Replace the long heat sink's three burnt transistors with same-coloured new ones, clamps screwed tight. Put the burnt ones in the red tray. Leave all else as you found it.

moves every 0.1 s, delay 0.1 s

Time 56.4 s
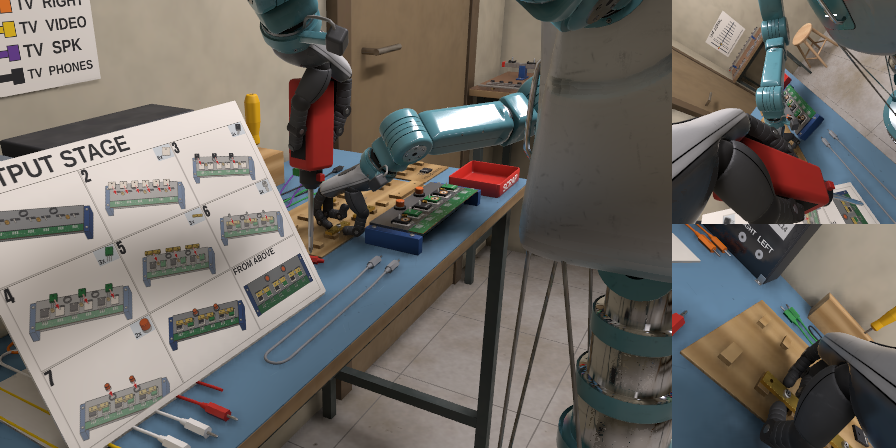C521 R499609522494600506416492553011t518528606i517565608m507543572e590556536 L493547453485599509449500414034t506485623i525439625m507433626e507488363

hold
hold
R500485500e496493511
R501471500500499500500t500498500i500502499e494488518
R506466499500493500500e500489522
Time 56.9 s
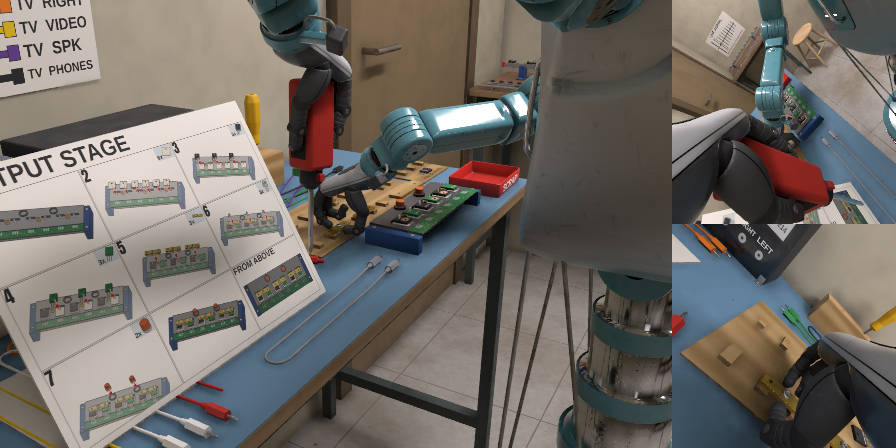C521 R499606522494600506416492553011t518528606i517565608m507544574e590555538 L493547453485599509449500414034t506485623i525439625m507433626e507488363

R511469497500485499500i500502500 Li495524489
R516480496499475499500
R519491495499467498500
R521498495499463498500
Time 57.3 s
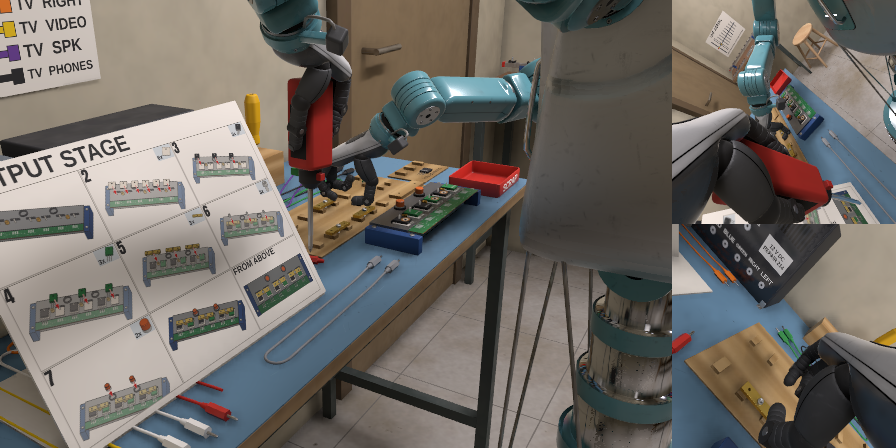C521 R503594521493600504407492535014t518526606i517567608m507544574e593551548 L493547453485598509449500414035t506486623i517437625m505434625e507488363

R522500494499462498500e518483534 Lt507457487i503526488m500514494
R523500494499462499500e513479532
R523500493499462498500
R522500494499462498500 Lt507457487i495523490
